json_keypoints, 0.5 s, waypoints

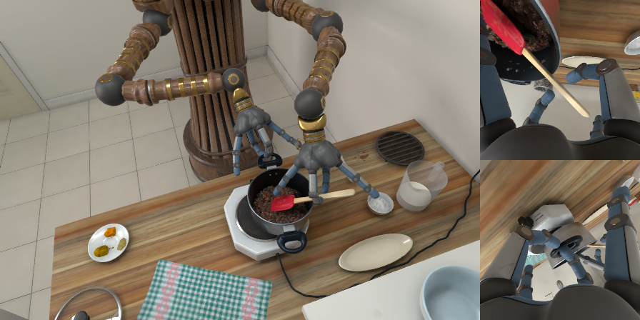R 795 -23 148, 69 14 -71, 69 14 71, 7, tips 0 -13 163, 123 0 174, 0 13 163, -116 0 177. L 1028 68 184, 55 -3 -83, -63 64 -44, 39, tips 0 29 162, 144 0 159, 0 -30 163, -144 0 159. Camera 1453 -260 1004, -62 13 -78, 30 95 -8
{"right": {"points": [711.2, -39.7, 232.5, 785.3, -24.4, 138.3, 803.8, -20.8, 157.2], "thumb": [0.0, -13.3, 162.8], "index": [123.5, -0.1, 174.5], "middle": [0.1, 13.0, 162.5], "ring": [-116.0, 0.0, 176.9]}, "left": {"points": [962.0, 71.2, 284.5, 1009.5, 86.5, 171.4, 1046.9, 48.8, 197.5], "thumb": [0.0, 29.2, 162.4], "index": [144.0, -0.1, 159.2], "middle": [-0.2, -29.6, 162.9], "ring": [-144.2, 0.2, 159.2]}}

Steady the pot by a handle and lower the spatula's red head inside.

{"right": {"points": [711.4, -39.7, 232.9, 787.6, -24.0, 141.1, 801.5, -21.2, 155.2], "thumb": [0.0, -4.3, 155.9], "index": [129.3, 0.0, 170.4], "middle": [0.2, 2.0, 154.5], "ring": [-116.7, 0.0, 177.0]}, "left": {"points": [936.8, 72.3, 331.9, 984.1, 87.8, 218.7, 1021.8, 49.8, 244.9], "thumb": [0.0, 29.4, 162.5], "index": [145.7, -0.2, 157.8], "middle": [-0.2, -29.9, 162.9], "ring": [-145.6, 0.2, 158.1]}}
